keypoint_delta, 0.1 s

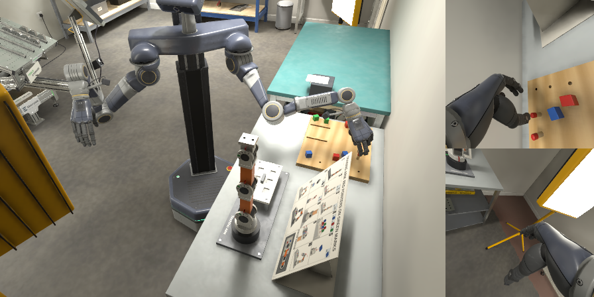R -533 713 899, 0 100 0, 18 0 -98, 96, tips 15 -12 123, 21 106 124, 4 106 125, -13 107 122, -28 104 102. L 555 860 933, 35 94 4, -13 0 99, 49, tips 15 -15 124, 23 -79 126, 6 -79 125, -10 -40 66, -21 -39 59. Base. Camera 972, -2 67 74, 100 3 0

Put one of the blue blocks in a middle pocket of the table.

R500500500500500500500500500 L479512530507500498491501487t500500500r500500500l500500500 B500500500
